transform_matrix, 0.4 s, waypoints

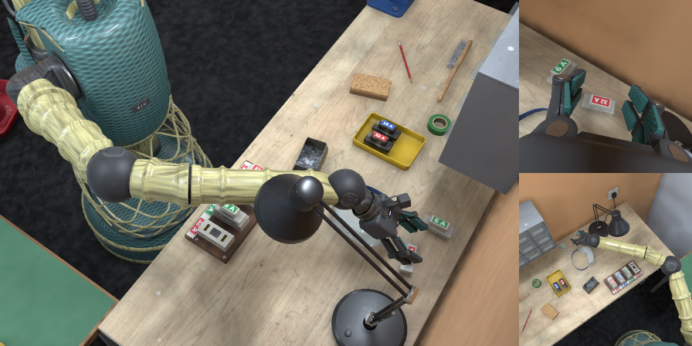R 1035 198 978, 65 38 -66, 51 -86 1, 73. Camera 1232 -403 2148, -41 34 -85, 66 75 -3
matrix: 0.562 0.511 0.650 1.035 0.340 -0.859 0.382 0.198 0.754 0.006 -0.657 0.978; gripper: 0.073

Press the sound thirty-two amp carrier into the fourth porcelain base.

matrix: 0.647 0.505 0.571 1.046 0.381 -0.863 0.332 0.205 0.660 0.003 -0.751 0.940
